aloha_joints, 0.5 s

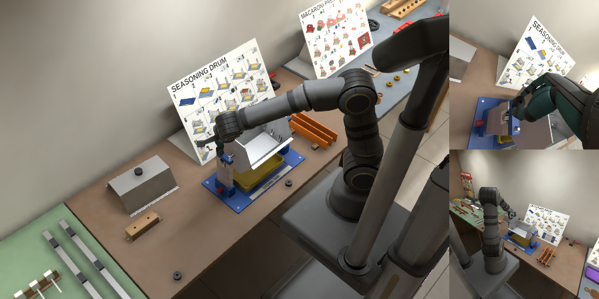R joints -36 9 8 109 -43 62 99, 420 198 190, -1 0 -100, 82 -58 -1, 17, tips 13 19 104, 13 60 105, 6 37 53. Torso joints 519. Base. Camera -241 804 1116, 50 -48 -72, -69 -72 -1
[-0.621, 0.155, 0.132, 1.900, -0.745, 1.077, 1.724, 0.21, 0.013, 0.019, 0.104, 0.013, 0.060, 0.105, 0.006, 0.037, 0.053, 0.519, 0.000, 0.000, 0.000]

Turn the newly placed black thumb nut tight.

[-0.539, -0.069, -0.047, 2.158, -0.120, 0.413, 0.173, 0.22, 0.013, 0.018, 0.104, 0.013, 0.061, 0.105, 0.006, 0.037, 0.062, 0.519, 0.000, 0.000, 0.000]
